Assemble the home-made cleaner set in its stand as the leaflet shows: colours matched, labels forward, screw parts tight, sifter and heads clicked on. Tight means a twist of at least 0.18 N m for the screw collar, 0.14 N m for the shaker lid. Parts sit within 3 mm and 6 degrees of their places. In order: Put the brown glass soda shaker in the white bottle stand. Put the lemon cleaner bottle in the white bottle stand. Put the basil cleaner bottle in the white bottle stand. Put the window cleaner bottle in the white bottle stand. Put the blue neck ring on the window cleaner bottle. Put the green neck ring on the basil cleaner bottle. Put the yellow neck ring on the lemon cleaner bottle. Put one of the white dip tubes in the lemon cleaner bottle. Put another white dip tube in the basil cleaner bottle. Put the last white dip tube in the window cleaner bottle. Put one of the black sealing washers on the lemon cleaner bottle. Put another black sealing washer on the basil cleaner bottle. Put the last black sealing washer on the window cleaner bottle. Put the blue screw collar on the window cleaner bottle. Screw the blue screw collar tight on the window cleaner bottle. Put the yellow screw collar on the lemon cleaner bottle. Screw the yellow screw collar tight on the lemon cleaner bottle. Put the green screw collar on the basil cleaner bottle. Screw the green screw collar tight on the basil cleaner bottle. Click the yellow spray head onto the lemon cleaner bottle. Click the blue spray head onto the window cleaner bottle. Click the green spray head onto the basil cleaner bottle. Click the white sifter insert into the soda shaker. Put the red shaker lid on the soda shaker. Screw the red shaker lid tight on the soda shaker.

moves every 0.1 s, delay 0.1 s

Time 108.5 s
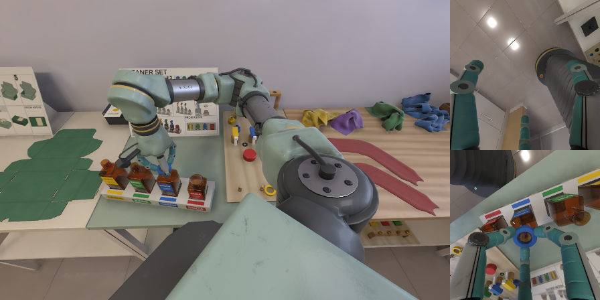C547 R456608330500600500447500585036t500474646i523513646m478512646e515566366 L382580188500600500513500599142t500582647i571459647m429459647e402547126 E448547

R501507500
R501507500
R502507499
R502507500
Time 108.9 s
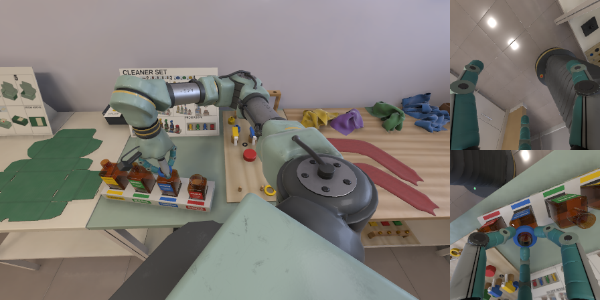C547 R456611330500600500447500585036t500474646i523513646m478512646e515568366 L382580188500600500513500599142t500582647i571459647m429459647e402547126 E448547

R502507500
R501507500
R501507500
R501506500
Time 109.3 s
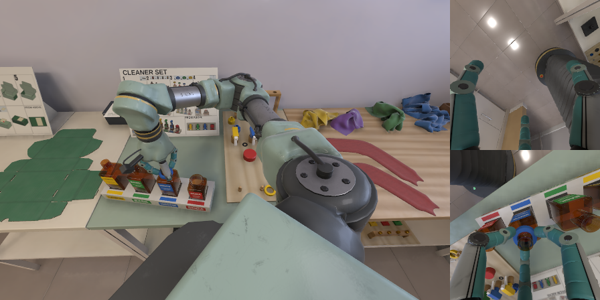C547 R456614330500600500447501585036t500474646i523513646m478512646e516569365 L382580188500600500513500599142t500582647i571459647m429459647e402547126 E448547

R502504500
Rt500513495i485492493m514492494
R501499500
R501499500
